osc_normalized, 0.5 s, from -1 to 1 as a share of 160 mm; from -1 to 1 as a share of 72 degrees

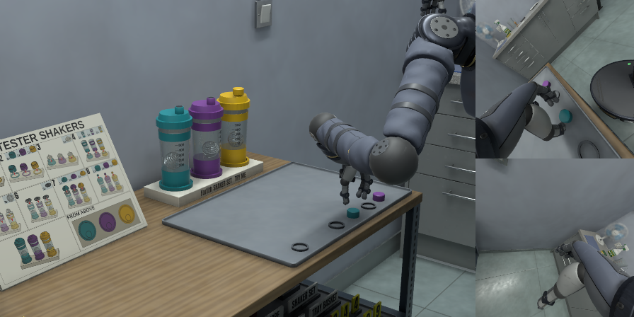R 588 -31 449, 0 0 -100, 100 0 0, 96, tips 15 -12 123, 21 106 124, 4 106 125, -13 107 122, -28 104 102. L 213 339 58, 0 0 -100, -50 86 0, 44, tips 15 -17 124, 24 -76 125, 6 -76 125, -10 -40 66, -21 -39 60. Base. Camera -1439 1007 738, 93 -21 -31, -22 -98 0

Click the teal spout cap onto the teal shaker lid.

[0.000, 0.000, 0.000, 0.000, 0.000, 0.000, -1.00, 0.000, 0.000, 0.000, 0.000, 0.000, 0.000, 0.000, 0.000, 0.000, 0.000, 0.000, 0.000, 0.000, 0.000, 0.000, -0.006, 0.008, -0.190, 0.003, -0.001, 0.000, 0.28, 0.000, -0.052, 0.000, 0.001, 0.052, 0.000, 0.000, 0.044, 0.000, 0.000, 0.000, 0.000, 0.000, 0.000, 0.000, 0.000, 0.000, 0.000]
